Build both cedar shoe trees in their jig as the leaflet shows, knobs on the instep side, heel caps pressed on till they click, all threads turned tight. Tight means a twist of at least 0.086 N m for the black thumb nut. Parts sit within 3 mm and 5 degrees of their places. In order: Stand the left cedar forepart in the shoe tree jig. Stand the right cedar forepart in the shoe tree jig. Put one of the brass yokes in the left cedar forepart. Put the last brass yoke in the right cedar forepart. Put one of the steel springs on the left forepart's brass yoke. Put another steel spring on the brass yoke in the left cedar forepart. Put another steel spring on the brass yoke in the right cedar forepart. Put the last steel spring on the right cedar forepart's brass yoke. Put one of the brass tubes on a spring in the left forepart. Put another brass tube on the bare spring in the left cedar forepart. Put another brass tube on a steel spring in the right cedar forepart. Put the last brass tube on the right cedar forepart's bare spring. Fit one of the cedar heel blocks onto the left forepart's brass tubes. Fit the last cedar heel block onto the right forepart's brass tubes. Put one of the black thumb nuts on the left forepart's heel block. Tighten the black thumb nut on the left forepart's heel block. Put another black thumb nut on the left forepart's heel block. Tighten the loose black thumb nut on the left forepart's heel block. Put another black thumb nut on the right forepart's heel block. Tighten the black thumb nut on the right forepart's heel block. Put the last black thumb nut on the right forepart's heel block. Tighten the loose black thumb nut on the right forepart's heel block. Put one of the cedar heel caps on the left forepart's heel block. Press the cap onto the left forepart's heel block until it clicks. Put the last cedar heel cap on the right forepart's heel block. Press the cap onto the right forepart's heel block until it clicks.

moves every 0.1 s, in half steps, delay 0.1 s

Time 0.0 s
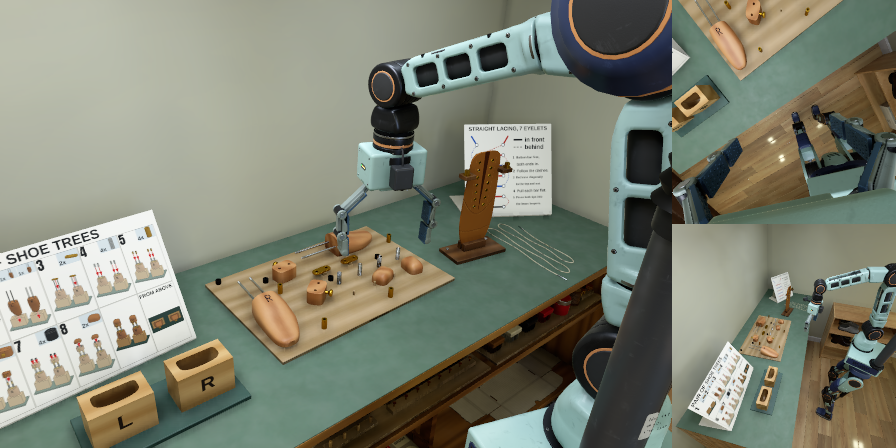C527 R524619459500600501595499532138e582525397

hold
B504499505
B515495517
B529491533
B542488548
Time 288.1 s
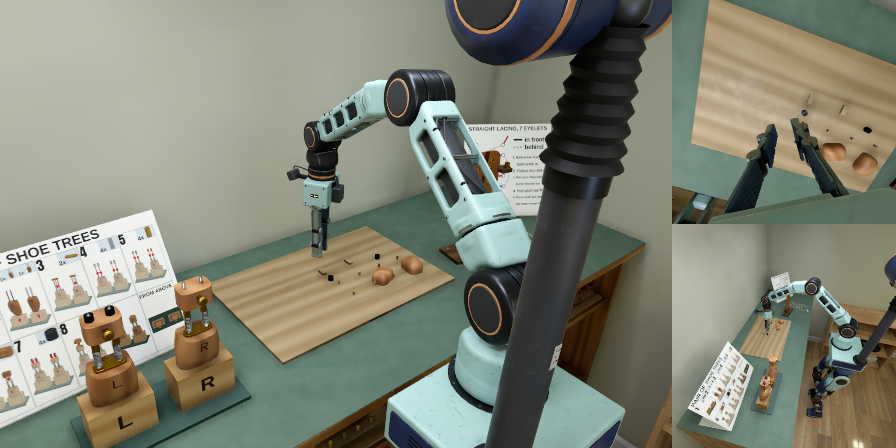C527 R498673549500600499528501596027e536563481

R530548544503496500500
R517536525
R506520509
hold
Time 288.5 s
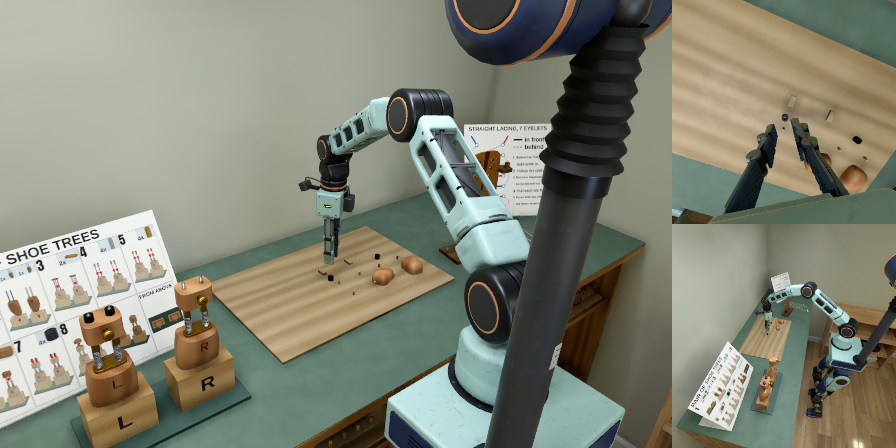C527 R502682555500600500526500597027e538570486

R500500500
hold
hold
hold
R500512500
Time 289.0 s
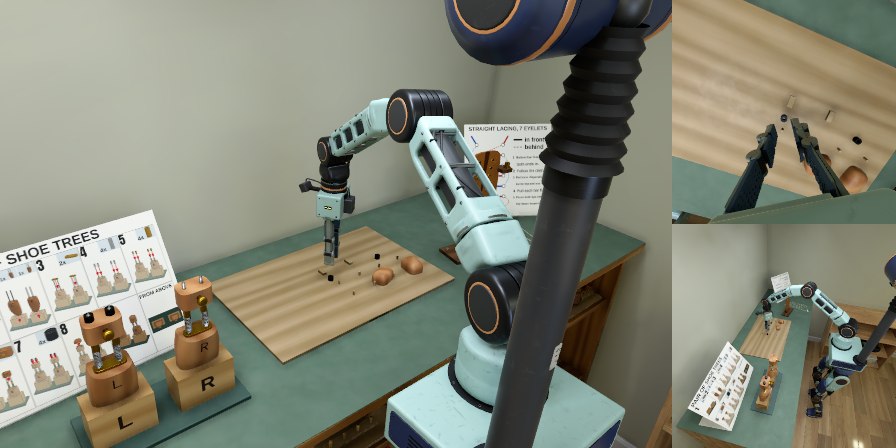C527 R502682555500600500526500597027e537570486

R502528501499500502500
R502548501
R502560501
R500554500
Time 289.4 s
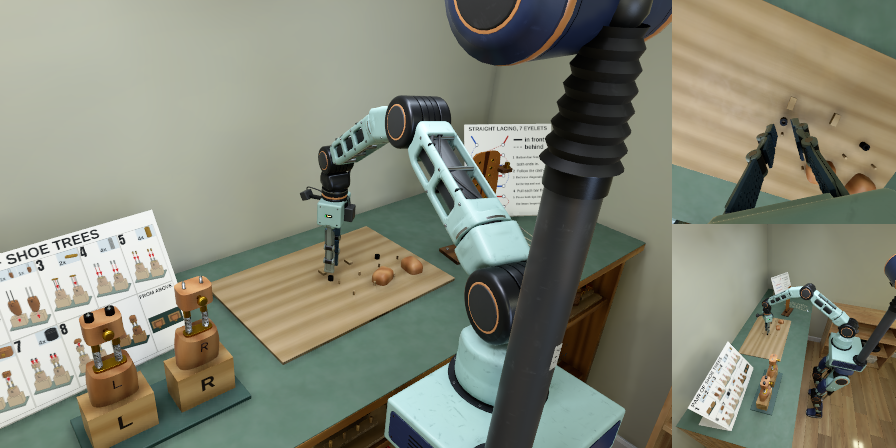C527 R502691556500600500526501597027e537575489

R498534499
R500516500
hold
hold
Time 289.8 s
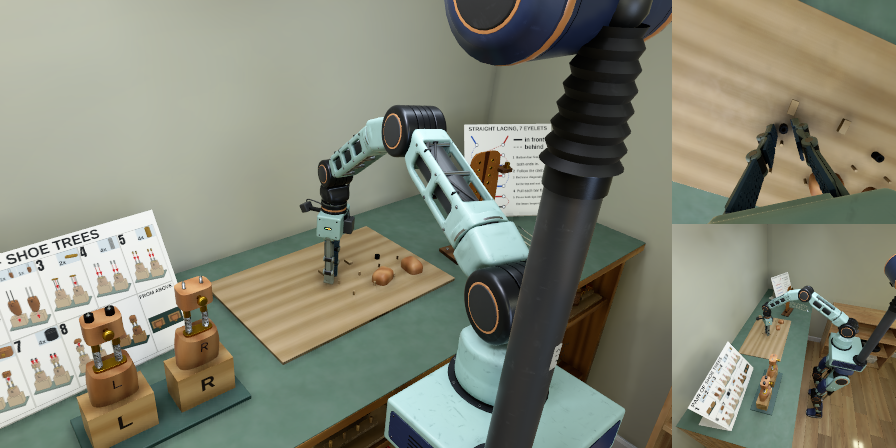C527 R502696556500600500526500597027e536578490

hold
R500500500500500500473
hold
hold
hold
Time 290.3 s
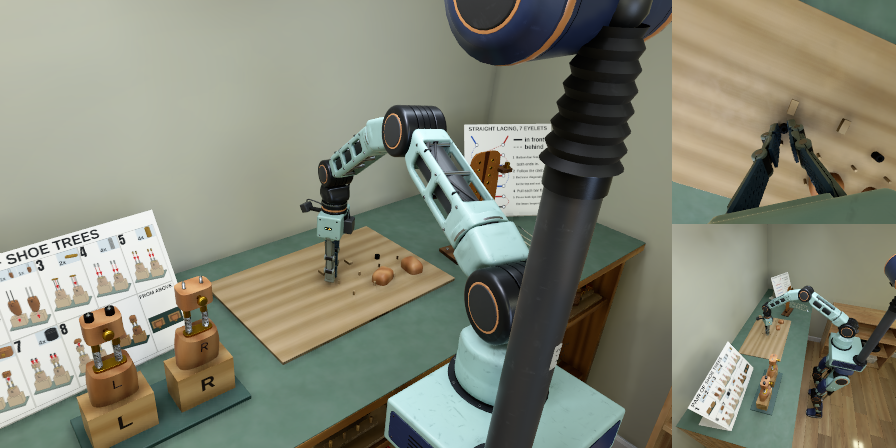C527 R502696556500600500526500597014e536578490

hold
hold
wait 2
R500488500
R498474499
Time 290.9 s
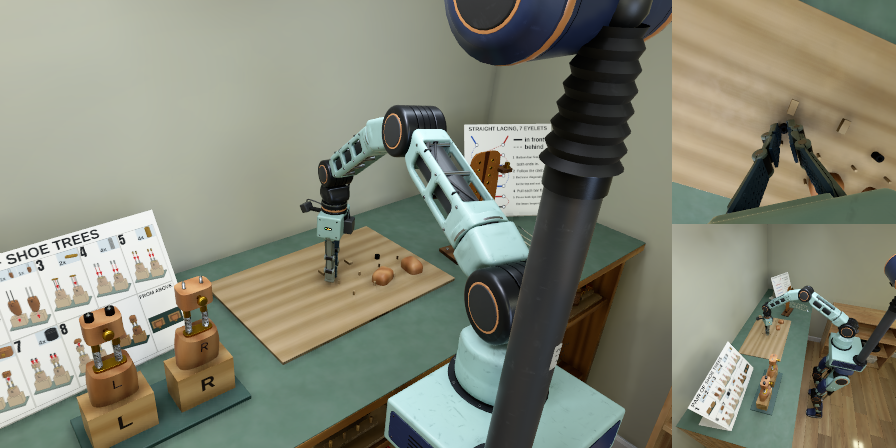C527 R502696556500600500526500597013e537578490

R496450492500498500500
R490434483500496500500
R475424460500486500500
R460424436498474499500
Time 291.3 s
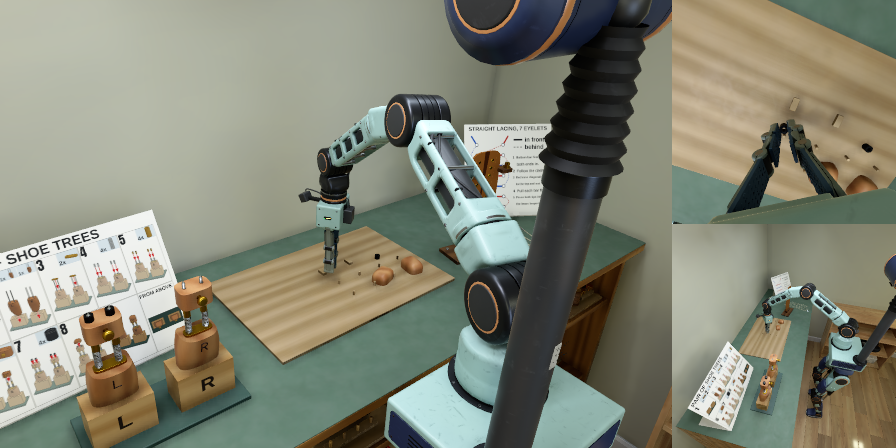C527 R501684553499600501523500597013e537567484

R450430419498460499500
R446436414498448499500
R450444416498440499500
R452448423498436499500
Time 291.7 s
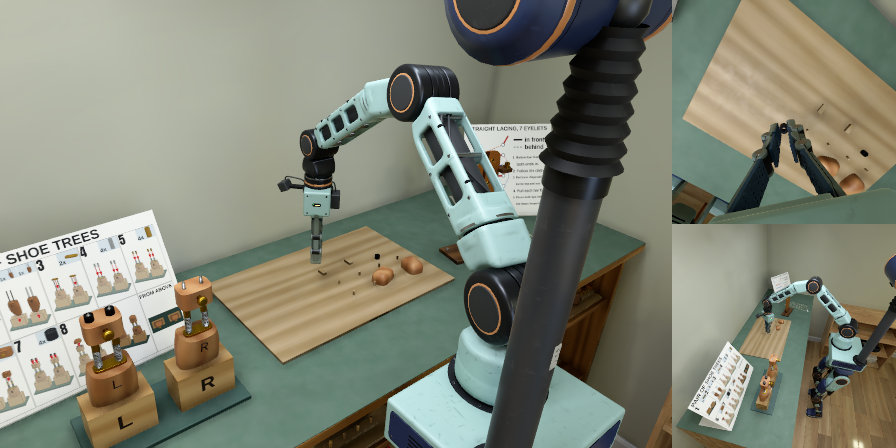C527 R491671538500600501496499600013e537556476

R454452427500434500500
R454452427500434500500
R457452427497436500500
R456452428497436500500
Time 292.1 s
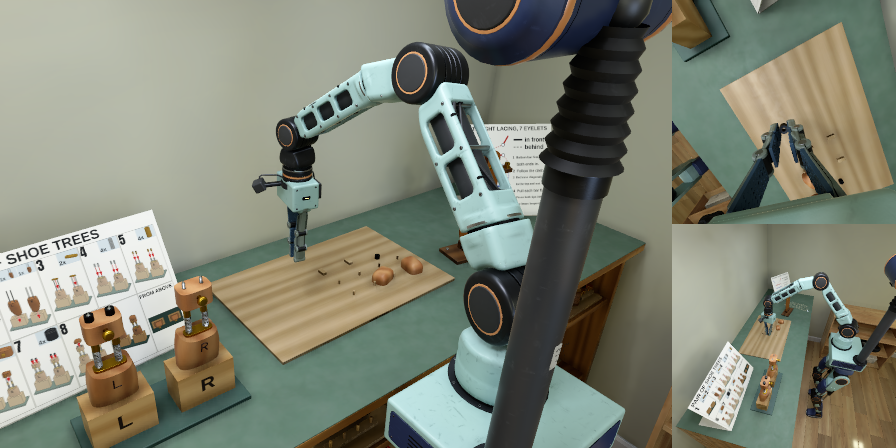C527 R480658519500600501444499583013e538546465

R454452427500436500500
R454452427500436500500
R455454425498434499500
R456454428498436499500
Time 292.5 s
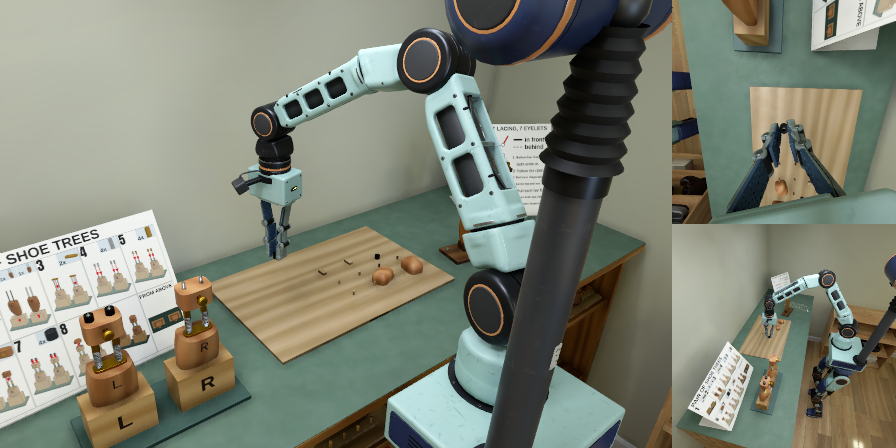C527 R470648503500600501411500546013e538541459

R454454427500436500500
R454454427499436502500
R454454427497434500500
R454454427498436499500
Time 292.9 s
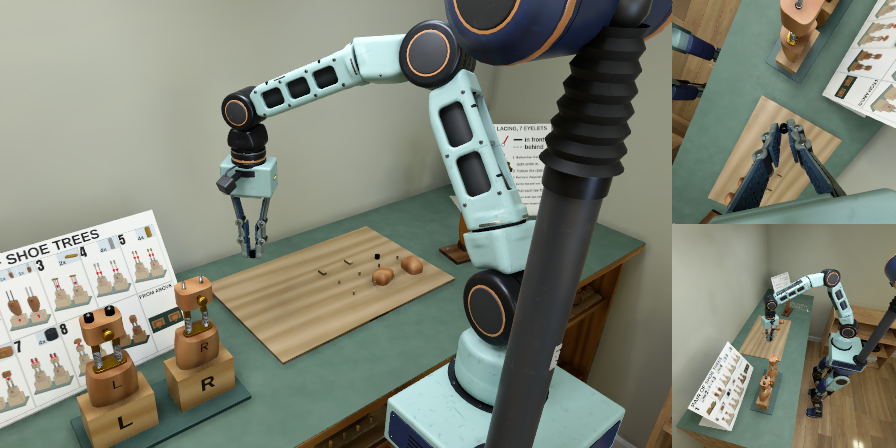C527 R460637487500600500400500498013e537539454

R450454419500436500500
R448452415500440500500
R448454412500450500500
R446458414497462500500
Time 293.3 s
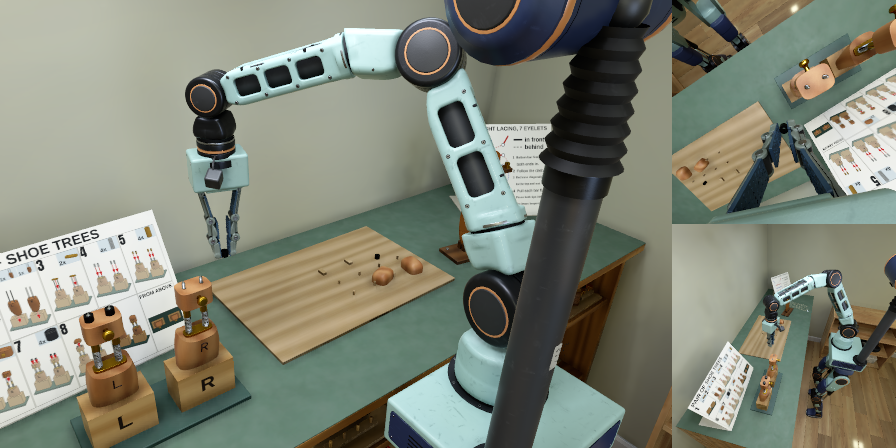C527 R449627469501600501412501452013e532539450

R454468424497476500500
R463480439500488500500
R473494458
R485504477
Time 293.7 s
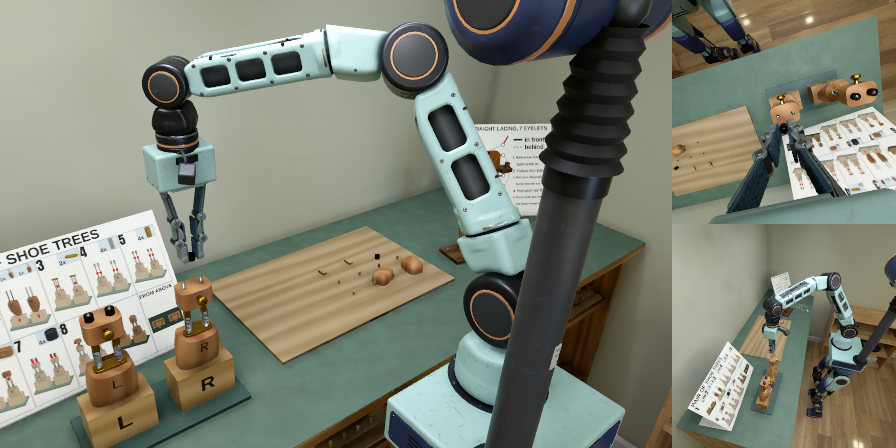C527 R439621453501600500421501439013e526541447

R494508491499500502500
hold
hold
hold
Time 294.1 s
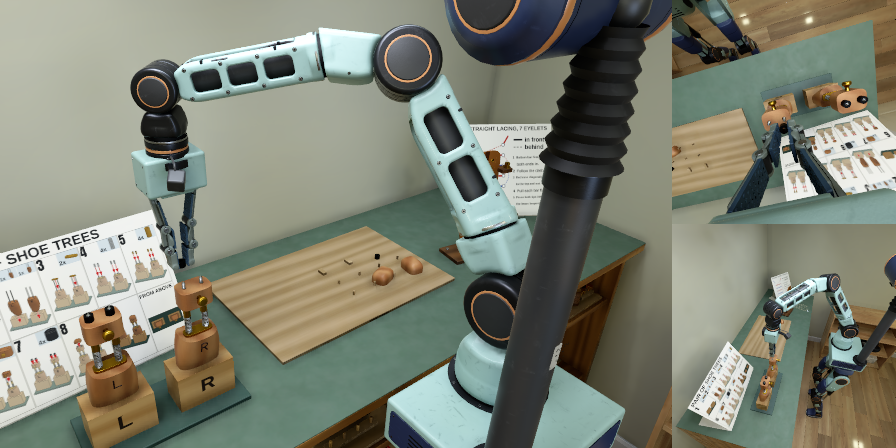C527 R438622451500600500421500439013e525541447

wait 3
R500502500
R500506500
R500510500
R500512500
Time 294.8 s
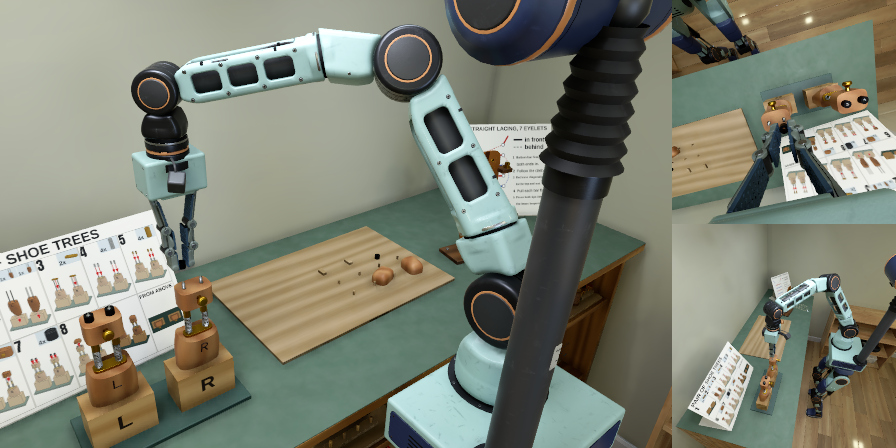C527 R438623451500600500421500439013e525541448

R501512498
R501512498
R500512500
R500512500
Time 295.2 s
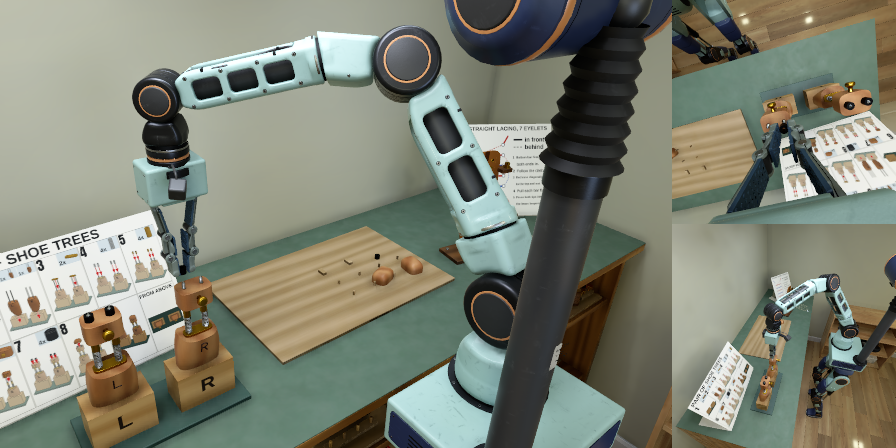C527 R438625451500600500421500439013e525541448

R500512500
R500510500
R500510500
R500512500
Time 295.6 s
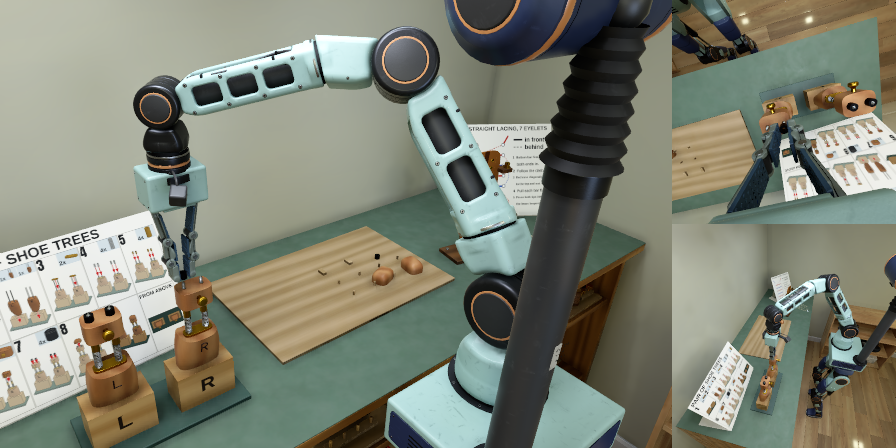C527 R438628451500600500421500439013e525542448

R500512500
R500512500
R500510500
R500510500
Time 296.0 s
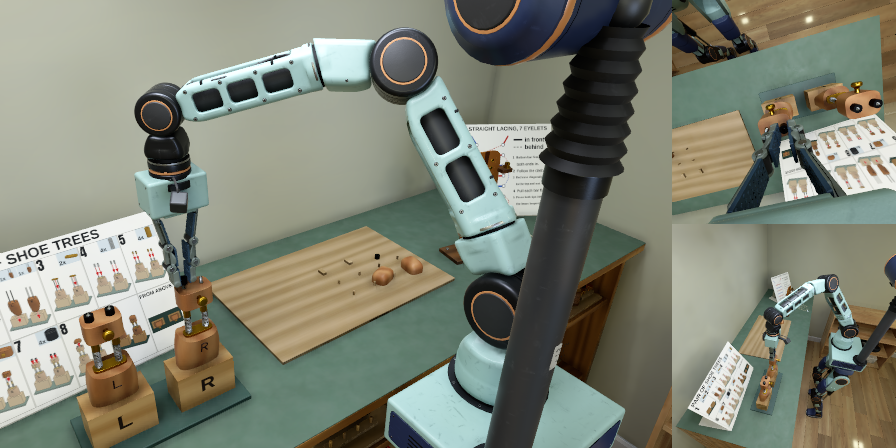C527 R438630451500600500421500439013e524542449

R500510500
R500512500
R500500500
hold
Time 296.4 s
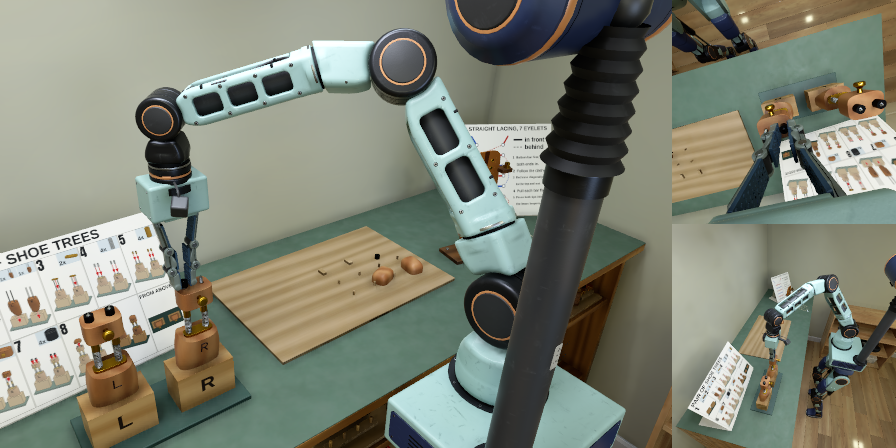C527 R438632451500600500421500439013e524542449

hold
hold
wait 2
R500500500500548500500
R500500500498594499500
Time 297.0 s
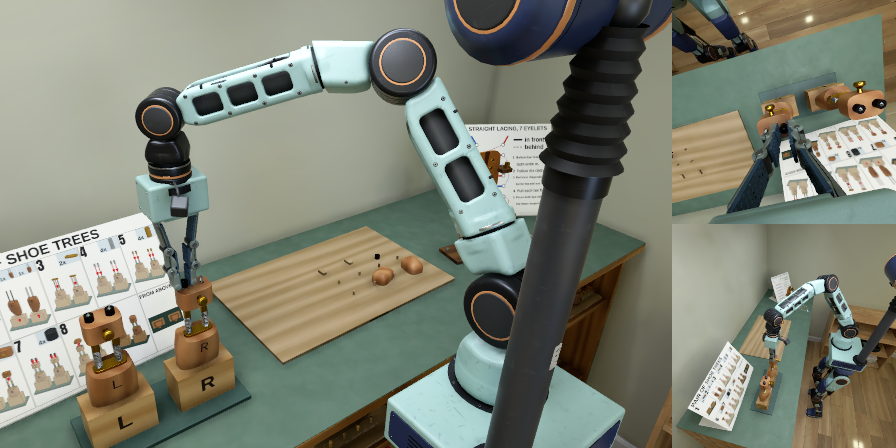C527 R438632451500600500418500442013e524542448

R501500498498610499500
R501500498501610498500
R500500500501610498500
R500500500500612497500
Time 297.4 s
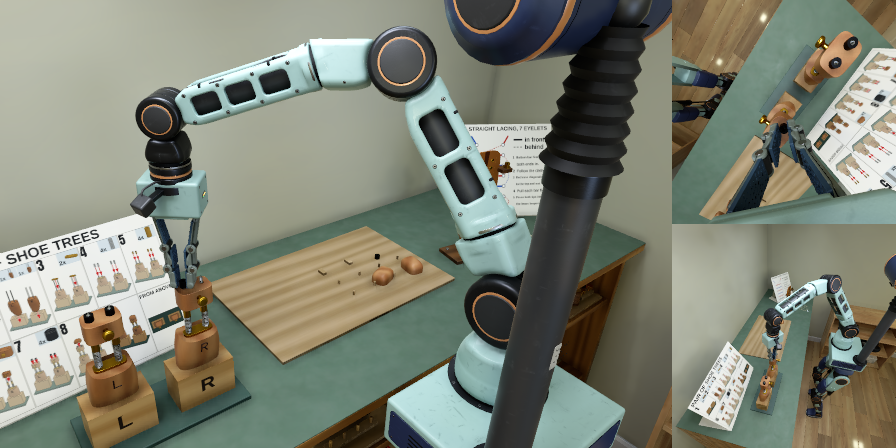C527 R438632451500600500401500511013e523540444

R500500500498610499500
R501500498501610498500
R501500498501612498500
R500500500498610499500
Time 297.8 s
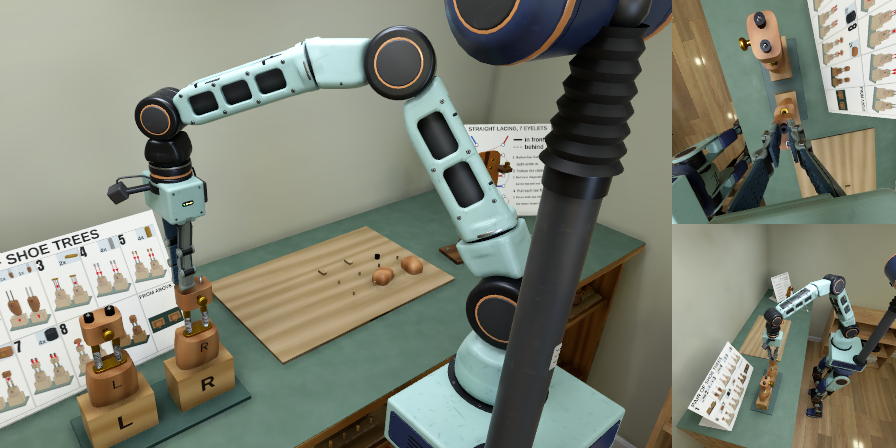C527 R438632451500600500451500587014e522538437

R500500500498612499500
R500500500501612498500
R500500500501610498500
R500500500500612500500
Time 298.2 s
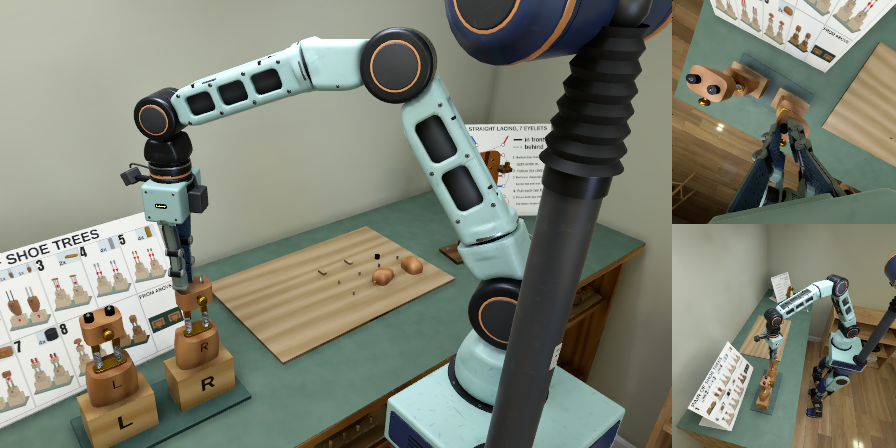C527 R438632451500600500533500595013e521538432

R500500500500612500500
R500500500501612498500
R500500500501610498500
R500500500500610500500
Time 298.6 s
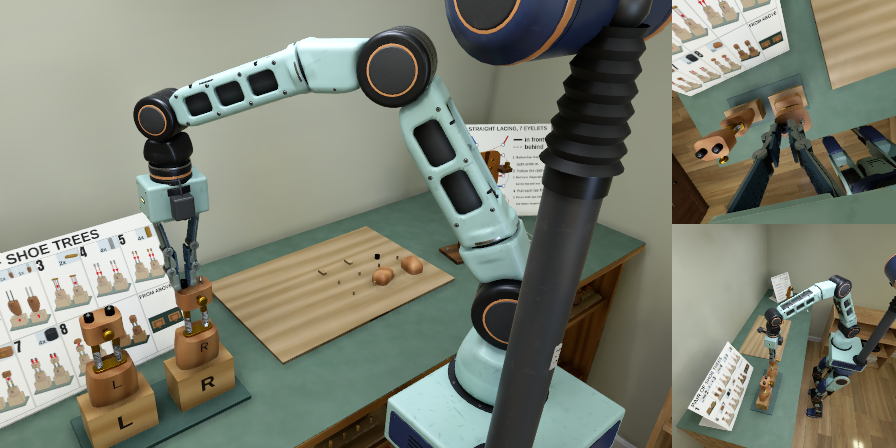C527 R438632451500600500592500538014e520537428

R500500500500612500500
R500502500501612498500
R500502500500610497500
R500502500498610499500
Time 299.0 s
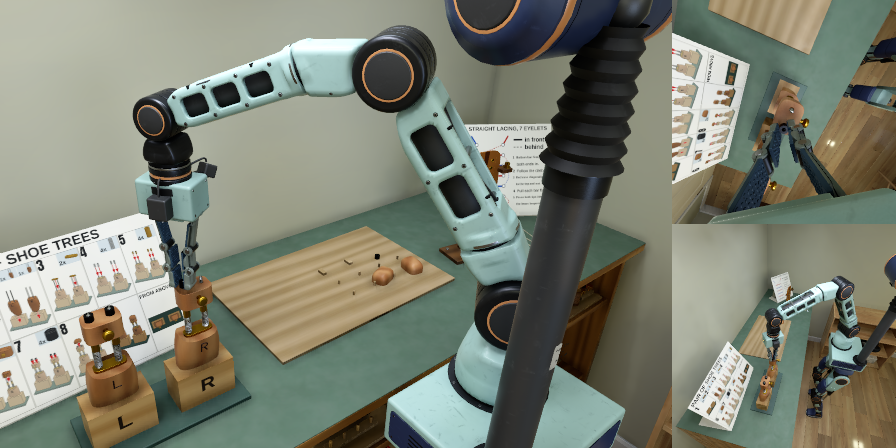C527 R438632451500600501594500466013e519537425

R500502500500612500500
R500502500501610498500
R500502500500610497500
R500502503498604499510
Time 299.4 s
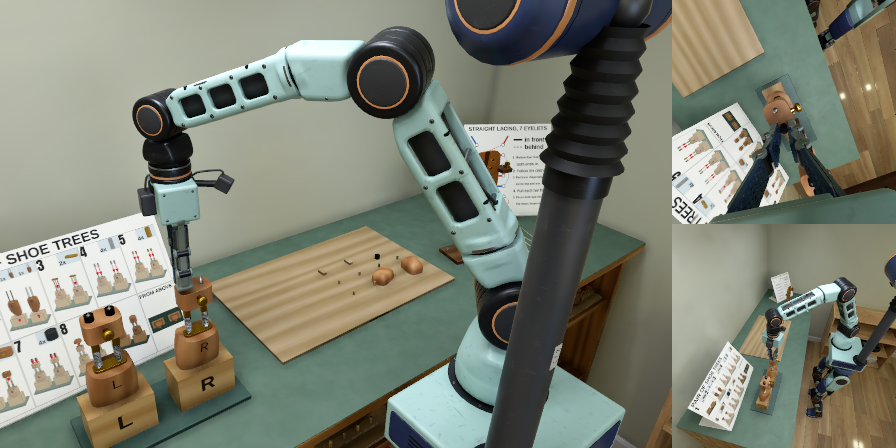C527 R438632451500600500527500404013e517538420

R500502500500564500507
R500502500500522500500
hold
R499498502500492500500
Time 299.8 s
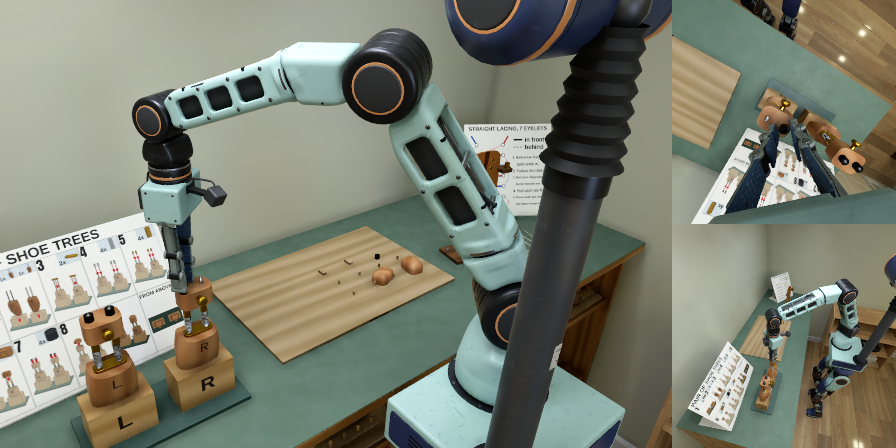C527 R438632451500600500487500401021e516538419

R500496500500452500500
R501496498502410501500
R502498501502394501500
R502500501500390500500
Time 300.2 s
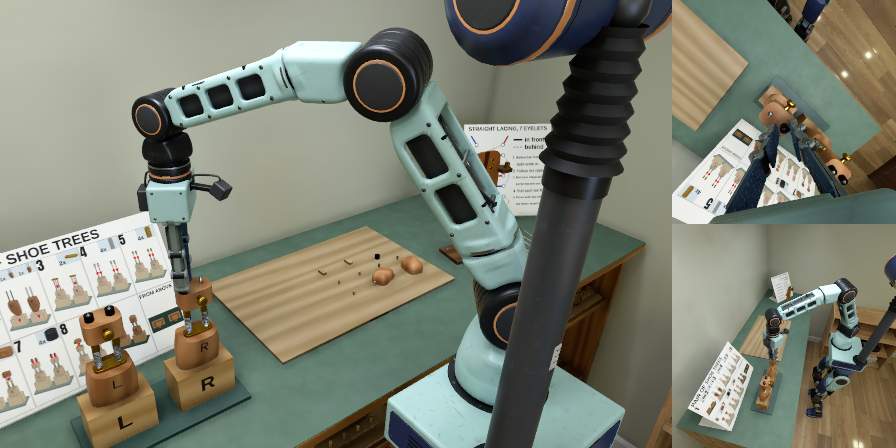C527 R438631451500600501532501405021e518537421

R500500500500388500500
R498498499499388502500
R500498500499390502500
R500500500500390500500
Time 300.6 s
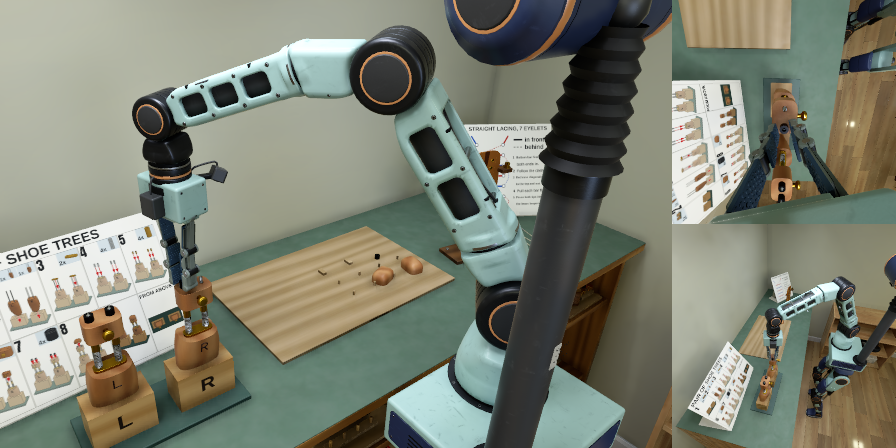C527 R438631451500600500592500461021e519537425

R500500500500388500500
R500500500500388500500
R500500500500390500500
R500500500499388502500
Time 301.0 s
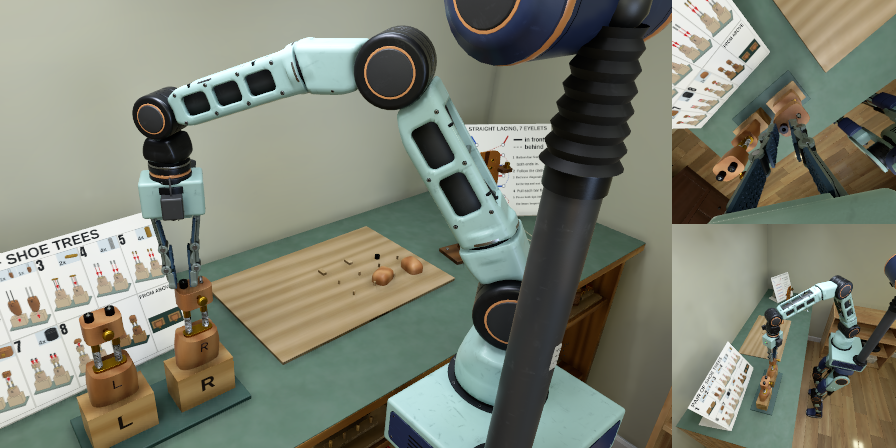C527 R438631451500600500590500543021e520537429

R500500500499388502500
R500500500502388501500
R500502500502390501500
R500502500500388500500
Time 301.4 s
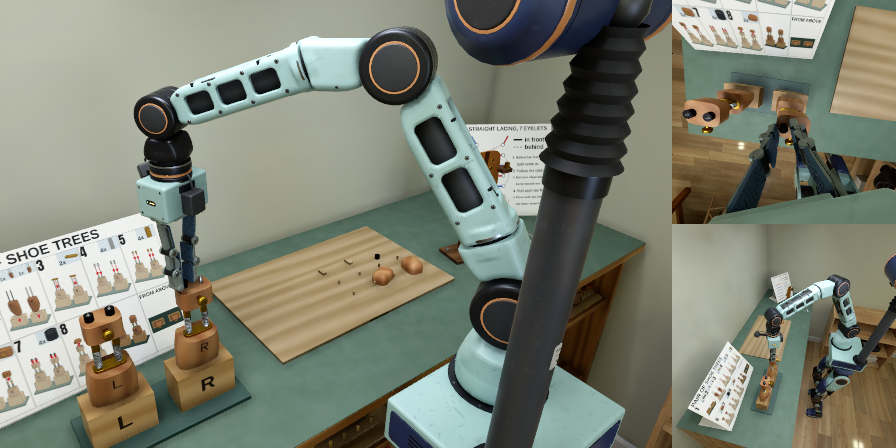C527 R438631451500600500527500596021e521538433

R500500500500390500500
R500500500500388500500
R501500498500390500500
R500500500500388500500
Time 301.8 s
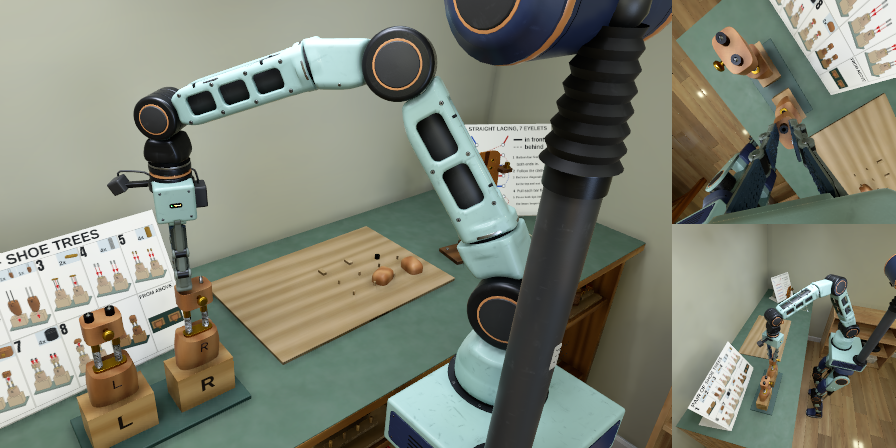C527 R438631451500600500446500584021e522539438

R500500500500388500500
R500500500499390502500
R500500500499390502500
R500500500500390500500
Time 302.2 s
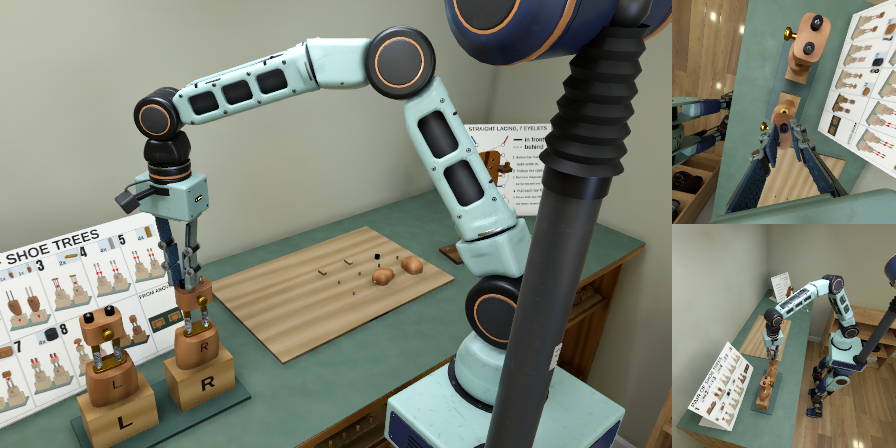C527 R438631451500600500401500516021e523540443

R500500500500390500500
R500500500500396500491e505512531
R500498500500436500500
R500500500
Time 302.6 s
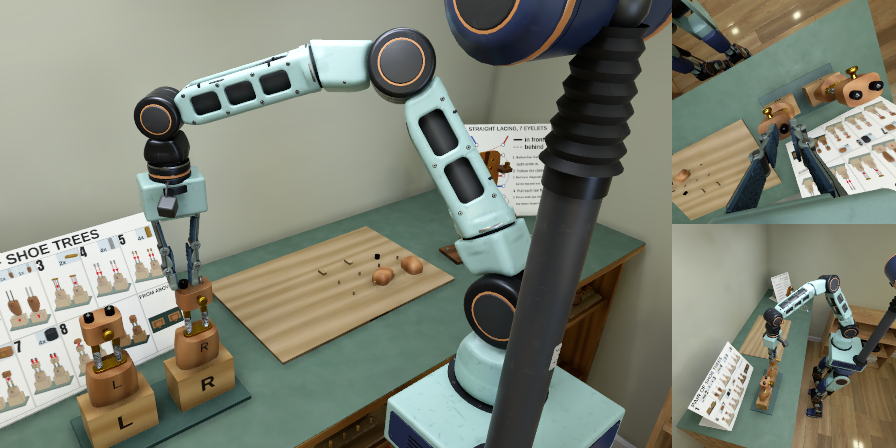C527 R438631451501600500419501442016e524542449

hold
R500500500499500502500
R500500500499500502497
hold
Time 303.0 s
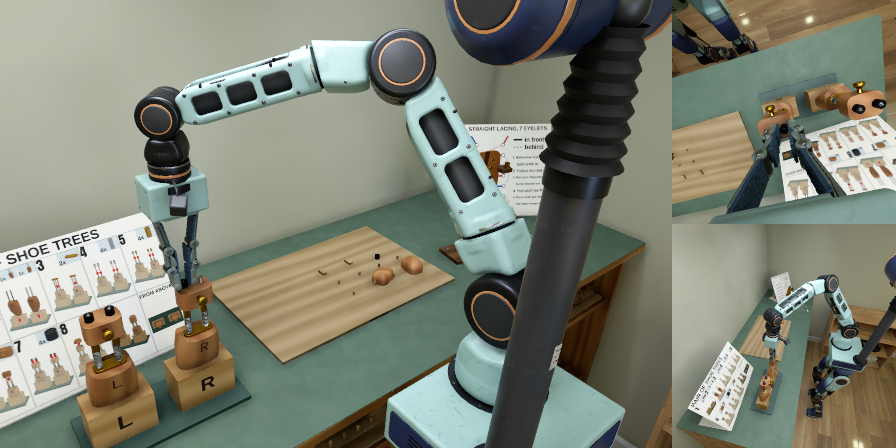C527 R438631451500600500421500439014e524542449

hold
R500500500501546498500
R500500500501594498500
R500500500500612500500
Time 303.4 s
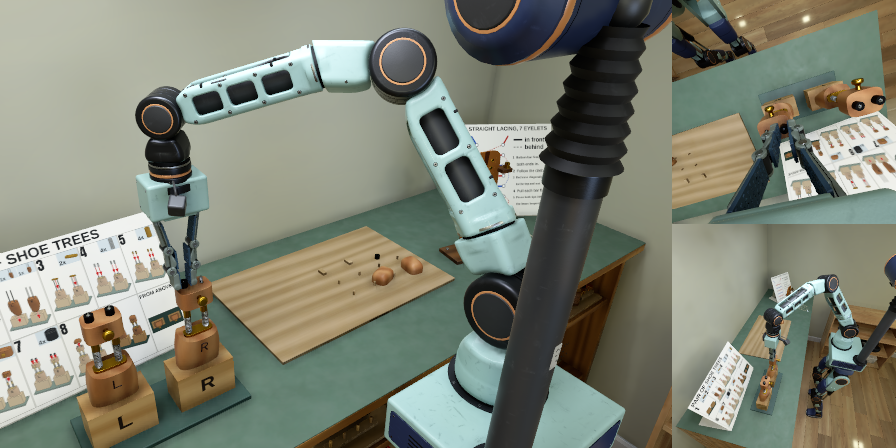C527 R438631451500600500408500460014e524541446

R500500500500610500500
R500500500501612498500
R500500500501610498500
R500500500500610500500
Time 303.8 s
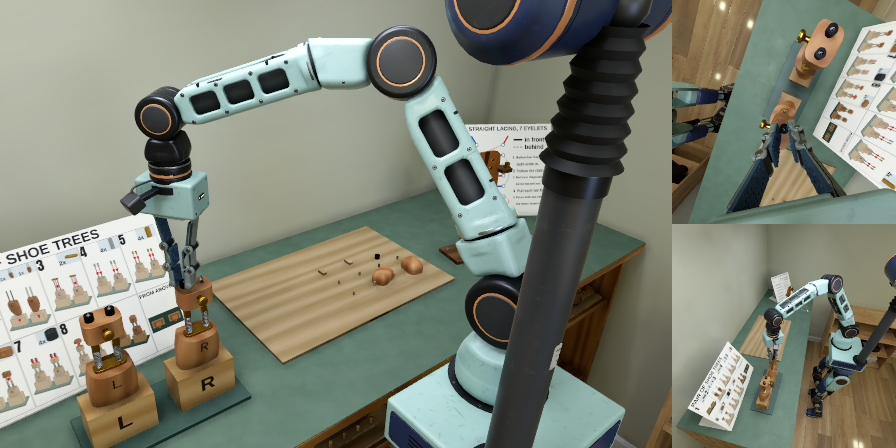C527 R438631451500600500409500542014e523539441

R500500500500612500500
R500500500498612499500
R500500500498612499500
R500500500500612500500
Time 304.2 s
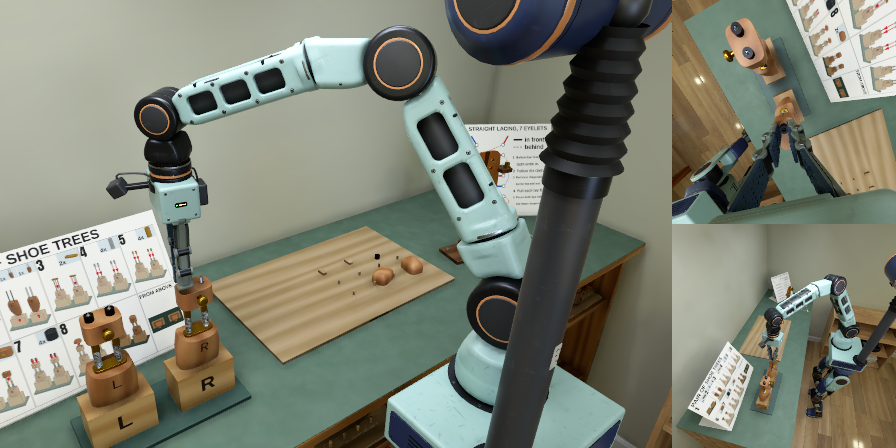C527 R438631451500600499471500596013e522538436

R500500500501610498500
R500500500500610497500
R500500500498610499500
R501500498500610500500
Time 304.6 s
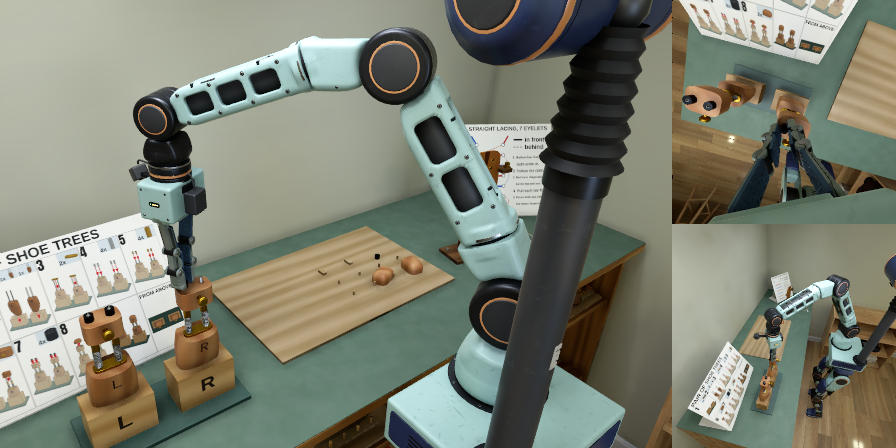C527 R438631451500600500543500590013e521538432

R501500498501610498500
R500500500501612498500
R500502500500612500500
R500502500500610500500
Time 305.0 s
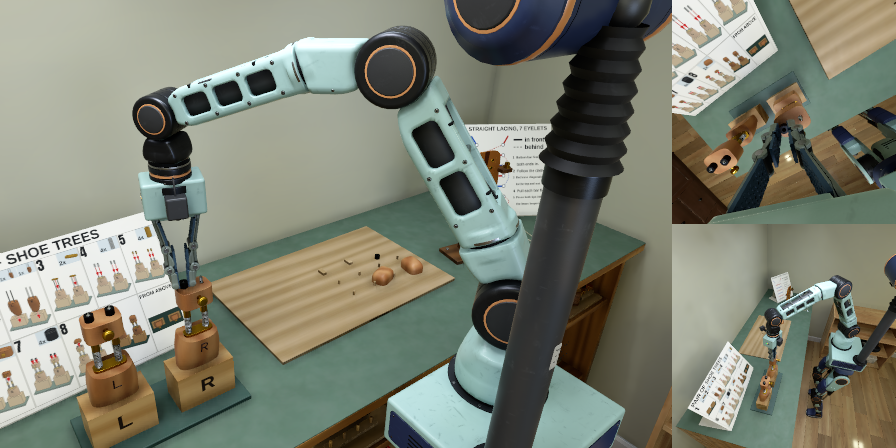C527 R438631451500600500598500517013e519537427

R500502500500612500500
R500502500500612500500
R500502500498612499500
R500502500500610497500
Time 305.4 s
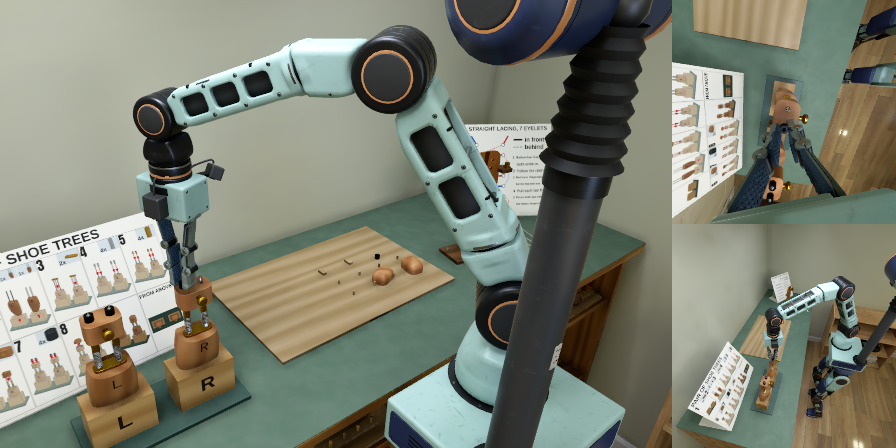C527 R438631451500600500578500437013e518537423

R500502500501610498500
R500502500500612500500
R500502500500602500507
R500502500500564500500
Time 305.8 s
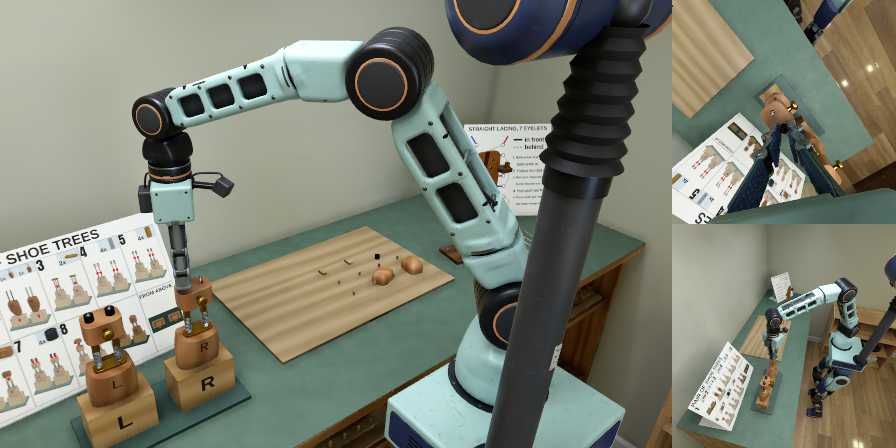C527 R438631451500600500506500400013e517538419

R500502500500522500500
hold
R499498502501492498500
R500500500500452500500
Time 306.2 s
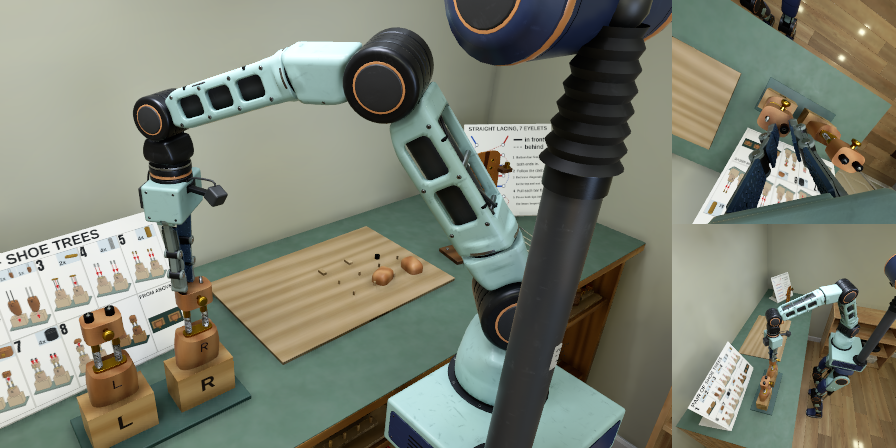C527 R438632451500600500488500401021e516538419

R500500500500412500500
R502498501500392500500
R500500500500388500500
R498500499500388503500
